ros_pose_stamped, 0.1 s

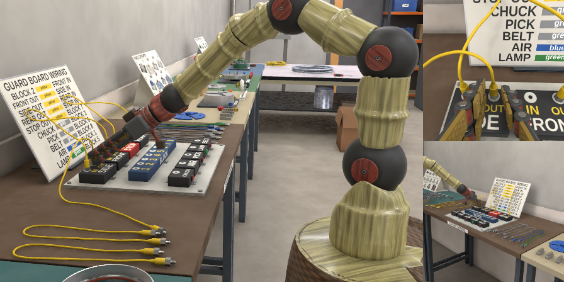R 601 -486 933, 77 -24 -60, -29 -96 0, 24. Base. Camera 573 812 1322, -22 -94 -27, -97 22 1
pose: {position: {x: 0.6005, y: -0.4860, z: 0.9330}, orientation: {x: 0.884, y: -0.130, z: 0.444, w: 0.068}}
gripper: {position: 0.0245}
base: {forward: 0.0000, left: 0.0000, turn_left: 0.000}

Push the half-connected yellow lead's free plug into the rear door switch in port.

pose: {position: {x: 0.5911, y: -0.4828, z: 0.9419}, orientation: {x: 0.884, y: -0.130, z: 0.444, w: 0.068}}
base: {forward: 0.0000, left: -0.0001, turn_left: 0.000}
